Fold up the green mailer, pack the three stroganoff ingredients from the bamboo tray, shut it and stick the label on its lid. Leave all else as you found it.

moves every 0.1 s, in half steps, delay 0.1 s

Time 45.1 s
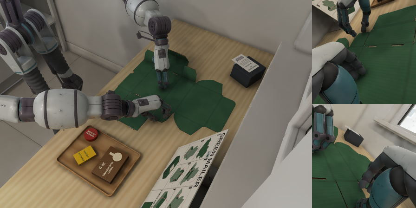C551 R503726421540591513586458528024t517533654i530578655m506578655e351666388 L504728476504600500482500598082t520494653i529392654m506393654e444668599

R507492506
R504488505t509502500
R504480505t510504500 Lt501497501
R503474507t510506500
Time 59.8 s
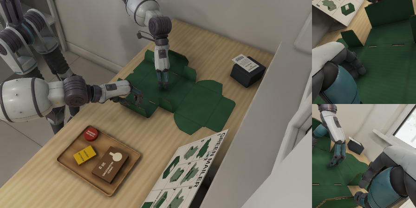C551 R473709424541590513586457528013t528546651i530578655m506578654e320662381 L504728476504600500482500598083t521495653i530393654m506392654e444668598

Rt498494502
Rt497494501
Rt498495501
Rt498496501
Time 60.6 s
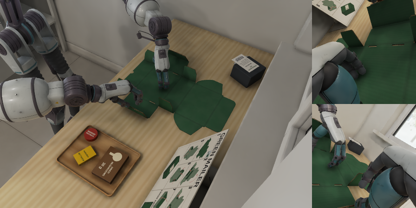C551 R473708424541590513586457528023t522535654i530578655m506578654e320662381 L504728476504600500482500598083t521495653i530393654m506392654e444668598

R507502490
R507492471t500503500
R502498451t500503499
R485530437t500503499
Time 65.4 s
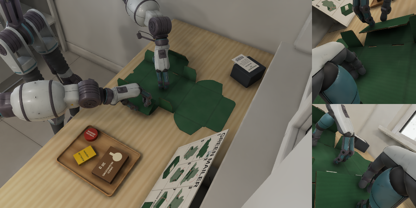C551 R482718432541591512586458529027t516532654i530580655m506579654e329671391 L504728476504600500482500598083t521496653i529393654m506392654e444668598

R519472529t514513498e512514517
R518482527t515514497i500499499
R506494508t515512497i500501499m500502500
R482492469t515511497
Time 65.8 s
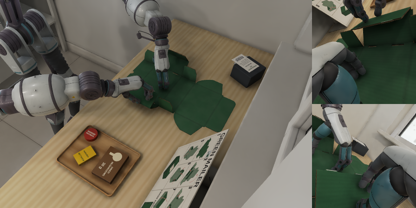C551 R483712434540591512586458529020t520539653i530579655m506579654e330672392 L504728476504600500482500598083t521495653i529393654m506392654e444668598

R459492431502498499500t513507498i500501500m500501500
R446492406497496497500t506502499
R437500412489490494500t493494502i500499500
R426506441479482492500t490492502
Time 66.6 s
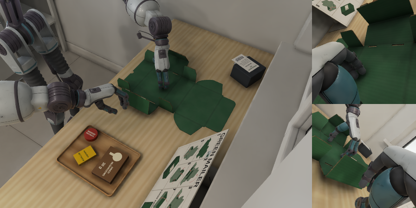C551 R456711423548588499573461556023t522537653i530579654m506580654e307649373 L504728476504600501482500598083t521495653i530392654m506392654e444668598

R440508603471476493500e452534541
R439510601471476493500e456534543
R449510603473478492500e468536542
R474510610474478492500e493550549
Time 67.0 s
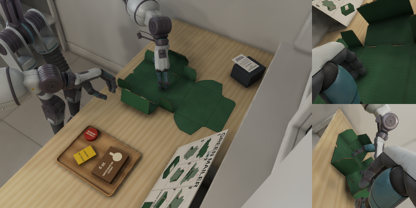C551 R443712444555583489560470574023t522536653i530579654m506580654e298657382 L504728476504600501482500598083t521495653i530392654m506392654e444668598

R505508611475480493500
R539506608480484494500
R549506588486488497500
R534504548
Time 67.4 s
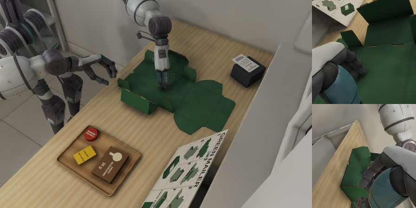C551 R447712466561577484549479585023t522536653i530579654m506580654e306671394 L504728476504600501482500598083t521495653i530392654m506392654e444668598

R515502513498498501500
hold
hold
hold
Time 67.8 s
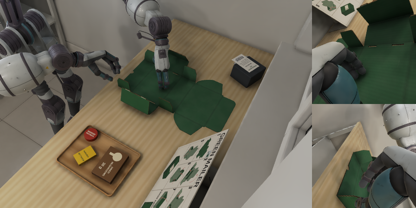C551 R448712468561577483548480585023t522536653i530579654m506580654e308672396 L504728476504600501482500598083t521495653i530392654m506392654e444668598

R524524494
R539544489501500502500
R545552487
R538546488
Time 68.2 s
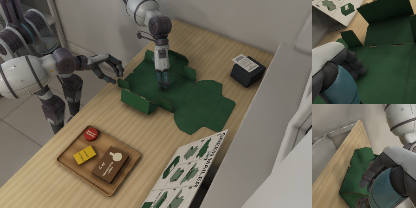C551 R454718466561577484548480585023t522536653i530579654m506580654e312674396 L504728476504600501482500598083t521495653i530392654m506392654e444668598

R525532493
hold
hold
hold
R504504498
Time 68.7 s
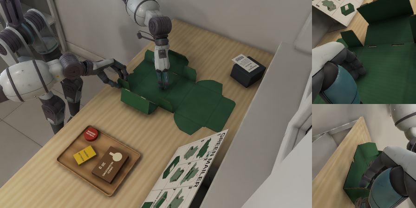C551 R456722466561577484548480585023t522536653i530579654m506580654e315674396 L504728476504600501482500598083t521495653i530392654m506392654e444668598

Rt499502500i500499500m500498500
Rt499505500i500495500m500495500
Rt500505500m500495500
Rt500505500i500495500m500495500
Rt500504500i500495500m500495500
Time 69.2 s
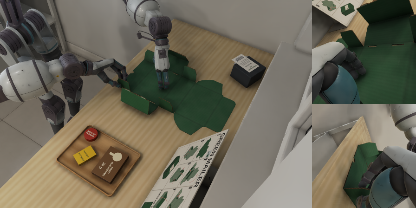C551 R456722465561577484548480585013t521541653i530575655m506575654e315674396 L504728476504600501482500598083t521495653i530392654m506392654e444668598

Rt500504500i500495500m500495500
Rt500504500i500495500m500495500
Rt500504500i500495500m500495500
Rt500504500i500495500m500495500
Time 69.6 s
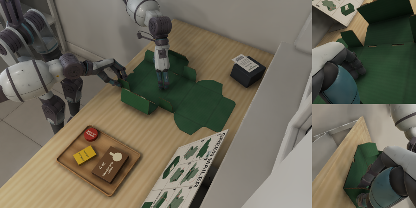C551 R456722465561577484548480585003t522546653i530569655m506569655e315674396 L504728476504600501482500598083t521495653i530392654m506392654e444668598

Rt500502500i500495500m500496500
Rt501507497i500496498m500498498
Rt502516494i500492496m501496497
Rt502522491i500489494m501495496
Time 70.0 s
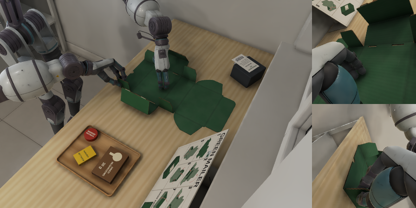C551 R456722465561577484548480585000t522547653i530566654m506567654e315674396 L504728476504600501482500598083t521495653i530392654m506392654e444668598

Rt502520493
Ri499488495m500493497
hold
hold
R508496499504500509500
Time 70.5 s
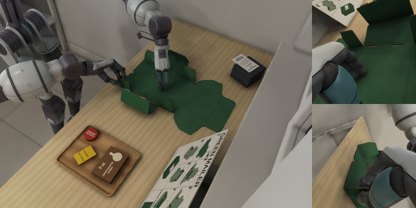C551 R457722465561577484548480585000t522549653i530566654m506567654e315674396 L504728476504600501482500598083t521495653i530392654m506392654e444668598

R515488495507502516500
R526480491509504526500
R531476486513506534500
R541472480513506540500
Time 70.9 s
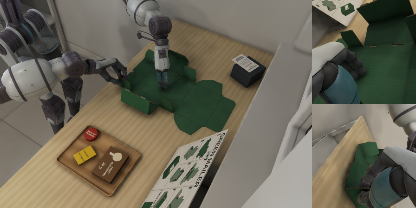C551 R459719464550586486552483584000t522548653i530566654m506567654e325672392 L504728476504600501482500598083t521495653i530392654m506392654e444668598

R550472476516504546500
R559476470517504549500e615478482
R564484466517504554500e619478493
R565494465518502556500
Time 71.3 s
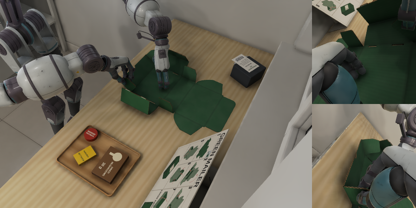C551 R466715460519598495559492581000t523548653i530566654m506567655e347668389 L504728476504600501482500598083t521495653i530392654m506392654e444668598

R566502462518500556500
R562512466516500552500
R556518469514498546500
R548520475511498539500
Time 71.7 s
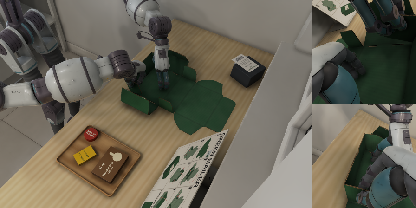C551 R475716455482598507559505581000t523548653i530565654m506567655e370663392 L504728476504600501482500598083t521495653i530392654m506392654e444668598

R539520479507498532500
R527514486504500518500
hold
Rt499520492i499490496m501492496
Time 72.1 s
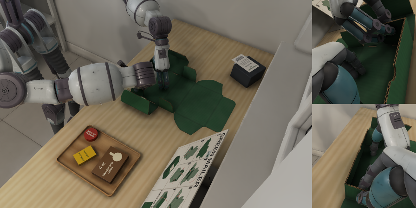C551 R479718453463592512556511582000t523548653i530565654m506567655e380662396 L504728476504600501482500598083t521495653i530392654m506392654e444668598

R510504493
hold
R506504499501500502500
hold
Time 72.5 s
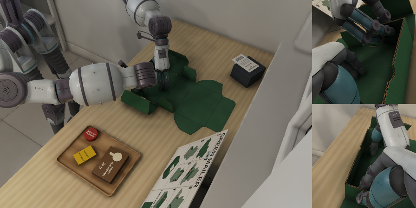C551 R479718452464592512556511582000t523548653i529565654m506567655e380662397 L504728476504600501482500598083t521495653i530392654m506392654e444668598

hold
hold
R505504498
hold
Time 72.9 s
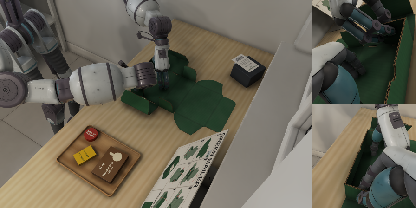C551 R479718453463592513556511582000t522548653i529565654m506567655e380662397 L504728476504600501482500598083t521495653i530392654m506392654e444668598

hold
hold
R507506497501500502500t499518493i500491496m500493496
Rt500508497i500496498m500497498
Rt500499500i500501500m500501500
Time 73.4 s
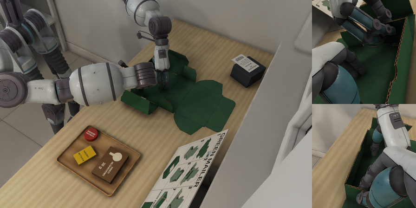C551 R479718453462592513555511582000t522547653i529565653m506567654e380662397 L504728476504600501482500598083t521495653i530392654m506392654e444668598

hold
Ri500501500m500501500
Rt499500500i500501500m500501500
Rt500499500i500502500m500502500
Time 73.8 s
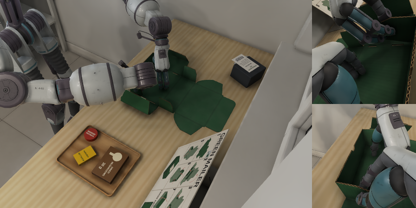C551 R479718453463592513556511582002t523545653i529567654m506569654e380662397 L504728476504600501482500598083t521495653i530392654m506392654e444668598

Rt499495499i500507500m500507500
Rt499490499i500510500m500510500
Rt499492500i500510501m500509500
Ri501506501
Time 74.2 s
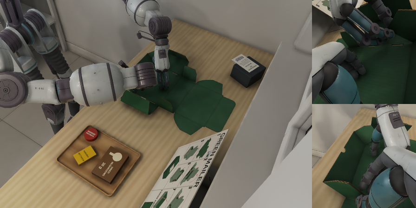C551 R479718453463592513556511582020t522537653i529576654m506578654e380662397 L504728476504600501482500598083t521495653i530392654m506392654e444668598

Ri501503501
hold
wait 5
R506502499500500500500
R521472493497502499500
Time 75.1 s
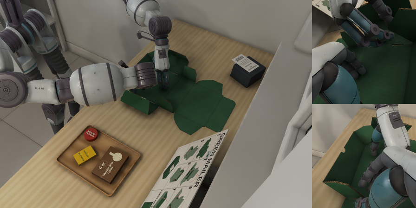C551 R479718453463592513556511582023t521536653i530579655m506580654e380662397 L504728476504600501482500598083t521495653i530392654m506392654e444668598

R544432481498502496500
R569428459501502488500
R583464440505504481500
R589502428508506473500
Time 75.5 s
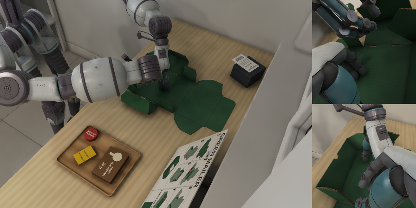C551 R489706447469594513557508582023t521536653i530579655m506580654e386656395 L504728476504600501482500598083t521495653i530392654m506392654e444668598

R592514420508506468500
R593522418507506466500
R592524420506508464500
R567520444504506474500
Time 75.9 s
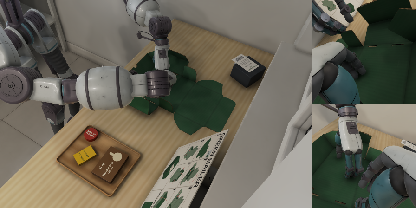C551 R508708432491598520560490579023t521536653i530579655m506580654e391655398 L504728476504600501482500598083t521495653i530392654m506392654e444668598

R534514472501504487500
hold
hold
hold
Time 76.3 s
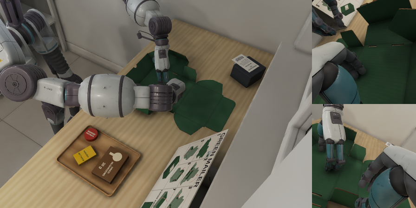C551 R514709427500598522561483577023t521536653i530579655m506580654e391655399 L504728476504600501482500598083t521495653i530392654m506392654e444668598

hold
hold
R505508498
hold
hold
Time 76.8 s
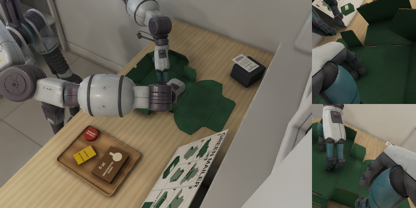C551 R514709427500598521561483577023t521536653i530579655m506580654e391655399 L504728476504600501482500598083t521495653i530392654m506392654e444668598

R509530505
R509554511
R506568515
R507558510e507508516
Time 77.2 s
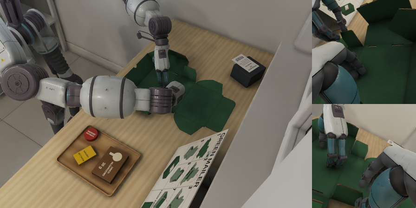C551 R515717429500598521561483577023t521536653i530579655m506580654e393657402 L504728476504600501482500598083t521495653i530392654m506392654e444668598

R505538507e506502508
Re503500501
hold
hold
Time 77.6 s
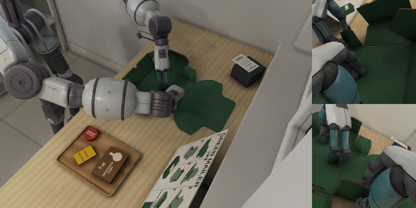C551 R515721430500598521561483577023t521536653i530579655m506580654e393657403 L504728476504600501482500598083t521495653i530392654m506392654e444668598

Rt500502500i500498500m500499500
Rt500505500i500494500m500495500
Rt500505500
Rt500505500i500494500m500495500
Rt500504500i500494500m500495500
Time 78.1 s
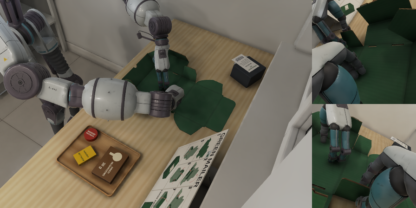C551 R515721430500598521561483577014t522540653i530574655m506575654e393658403 L504728476504600501482500598083t521495653i530392654m506392654e444668598

Rt500504500i500494500m500495500
Rt500504500i500493500m500495500
Rt500504500m500495500
Rt500505500m500495500
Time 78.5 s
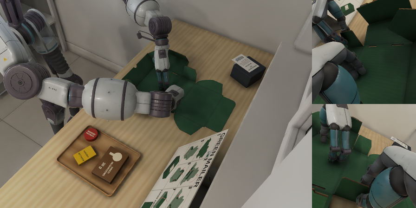C551 R515721430500598521561483577003t522545653i530567655m506570654e393658403 L504728476504600501482500598083t521495653i530392654m506392654e444668598

Rt500501500i500497499m499500500
Rt501511496i499491496m500498498
Rt502522491i499484493m500494496
Rt503530487i499480491m501491495
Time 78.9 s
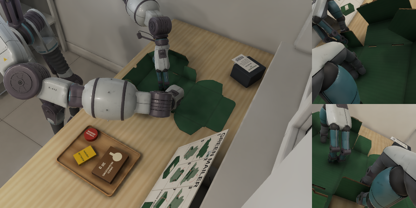C551 R515721430500598521561483577000t522547653i530565655m506567654e393658403 L504728476504600501482500598083t521495653i530392654m506392654e444668598

Rt503528488i499480491m501492496
Ri500479491
Rt505528488
hold
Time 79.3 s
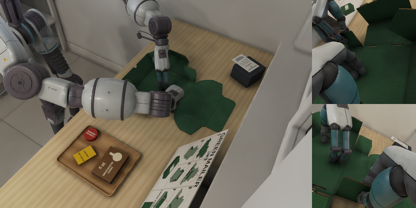C551 R515721430500598521561483577000t521548653i528564655m506567653e393658403 L504728476504600501482500598083t521495653i530392654m506392654e444668598

hold
hold
R501500502497498497500
R497494508490498493500
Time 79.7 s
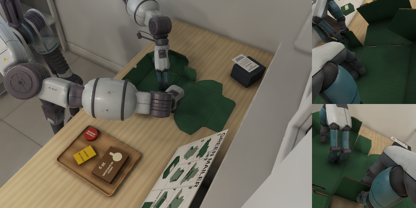C551 R515721430501598521561483578000t522548653i529564655m506567653e392658403 L504728476504600501482500598083t521495653i530392654m506392654e444668598

R490486513484500489500
R483482516481500487500
R474480520478500484500
R467480525475500483500
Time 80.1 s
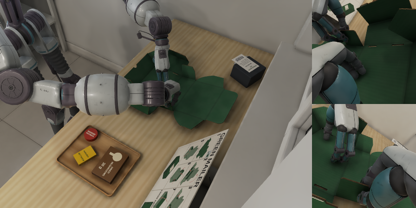C551 R511717432511599507559488580000t521548653i529564655m506567653e382661398 L504728476503600500482500598083t521495653i530392654m506392654e444668598

R461486530474500481500
R457492532473502479500
R454500533473502479500
R454508533472504482500
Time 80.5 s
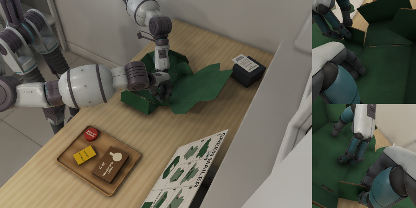C551 R504714437528595487559494581000t520548653i529564655m506567653e368664393 L504728476503600500482500598083t521495653i530393654m506392654e444668598

R455518533473504483500
R459524531475504483500
R464528527478506484500
R470530522481506487500
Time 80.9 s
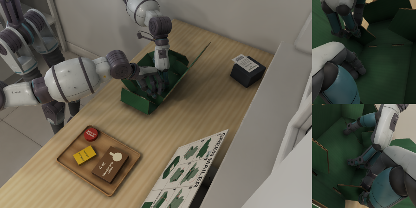C551 R496715443541586469561500579000t519548652i529564655m506567653e357670395 L504728476503600501482500598083t521495653i530392654m506392654e444668598

R480528513486504493500t508528488m500493498
R490526507492502497500
R498528501496502500500
R500534500
